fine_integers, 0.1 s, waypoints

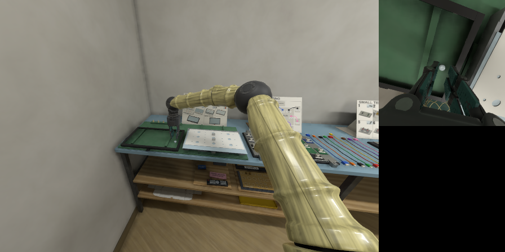R 916 -13 74, 0 0 -100, -26 -97 0, 24. Base. Head -8 27. Camera 141 -12 544, 88 -12 -46, -13 -99 0
91616,-1263,7419,31131,-4152,-37,2384,0,0,0,-1345,4772

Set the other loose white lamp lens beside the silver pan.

91635,-1300,7381,31091,-4139,-27,2450,-35,1,-6,-1230,4814
